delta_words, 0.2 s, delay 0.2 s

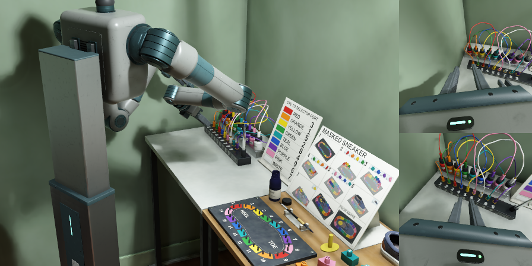R 24 853 2145, 54 69 48, 63 5 -77, 21. L -68 706 2278, 50 70 50, 70 0 -71, 40. Base. Camera 1813, 0 39 92, 100 1 0

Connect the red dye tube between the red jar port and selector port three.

R left 13 up 30 near 93 tipaway 1 ccw 3 tipleft 3 open 40 L left 5 down 1 near 31 tipaway 0 open 30 B500500500
